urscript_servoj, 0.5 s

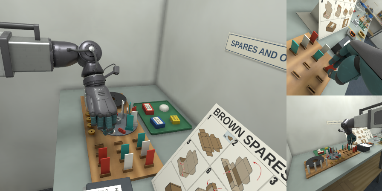R joints 4 88 69 -34 -84 87, 616 -142 977, 1 5 -100, 3 -100 -5, 9, tips 15 36 122, 24 60 122, 6 60 123, -9 32 78, -18 32 70. Torso joints 705. Base. Camera 439 -605 1335, 49 76 -43, 86 -50 9
servoj([0.0753, 1.5277, 0.069, -0.5977, -1.4698, 1.5129])
rq_move(229)
set_thumb([0.015, 0.036, 0.122])
set_index([0.024, 0.060, 0.122])
set_middle([0.006, 0.060, 0.123])
set_ring([-0.009, 0.032, 0.078])
set_little([-0.018, 0.032, 0.070])
set_torso([0.705])
set_base([0.000, 0.000, 0.0000])

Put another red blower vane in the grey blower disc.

servoj([0.1328, 1.4854, 0.074, -0.5936, -1.5311, 1.6612])
rq_move(228)
set_ring([-0.009, 0.031, 0.078])
